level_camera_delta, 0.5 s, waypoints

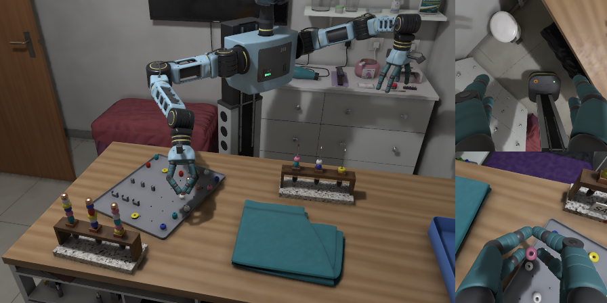R -140 687 911, 4 76 -65, -100 0 -7, 0, tips 19 -5 130, 19 8 130, -19 15 131, -19 -16 131. L 623 517 1342, 0 100 0, -78 0 -62, 112, tips 19 66 131, 19 -66 131, -19 -66 131, -19 66 131. Base. Camera 1657, 0 52 86, 100 0 0

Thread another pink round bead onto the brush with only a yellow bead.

R664460536500499500500t500502499i500496498m500494498r500505498 L500500500500500500500 B500500500
